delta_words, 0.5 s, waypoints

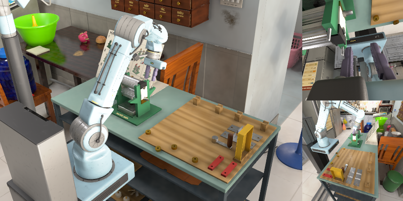R -37 726 1424, -25 93 -27, 76 1 -65, 31. Base. Camera 955, -1 52 86, 100 3 0

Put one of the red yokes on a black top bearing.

R right 119 down 52 near 144 tipaway 6 tipright 6 B500500500
